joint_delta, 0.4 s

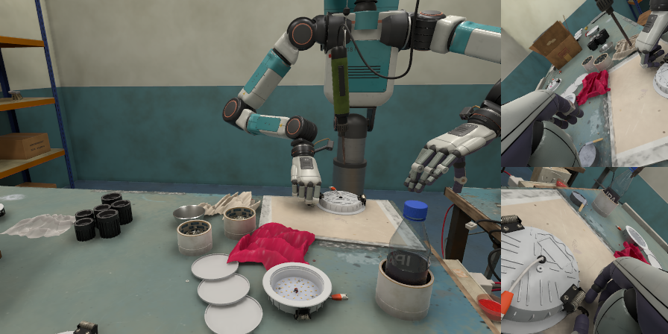R joints -3 42 -34 124 5 -64 43, 363 -165 784, 0 0 -100, 99 14 0, 4, tips 17 31 104, 18 64 105, 7 36 86, -8 32 78, -19 32 71. L joints 72 44 -89 91 102 -39 -39, 534 70 916, 4 -13 -99, -30 94 -14, 93, tips 15 10 122, 21 -103 119, 4 -105 123, -13 -106 119, -28 -102 98. Torso joints 460. Camera 1183 -224 1148, -95 -12 -30, -13 99 -1

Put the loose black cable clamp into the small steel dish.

R500500500500500500500496t500505500i501494498m500500499r499500499l501500500
